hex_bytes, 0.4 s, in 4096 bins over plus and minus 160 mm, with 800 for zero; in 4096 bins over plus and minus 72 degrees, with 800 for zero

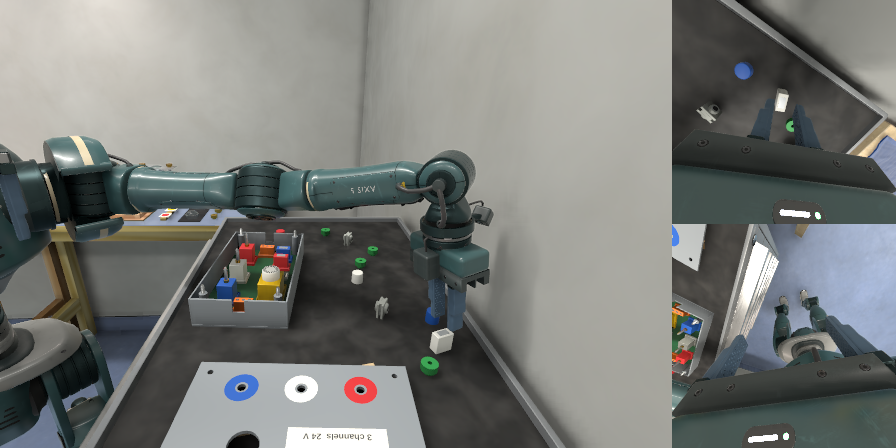R -386 156 313, 0 100 0, -71 0 -70, 110. L 174 310 431, 14 99 -2, 39 -7 -92, 27. Base. Camera 1457, 1 37 93, 100 -3 0

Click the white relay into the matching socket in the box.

8008008008008008000007C97E29928087F47F1C09800800800
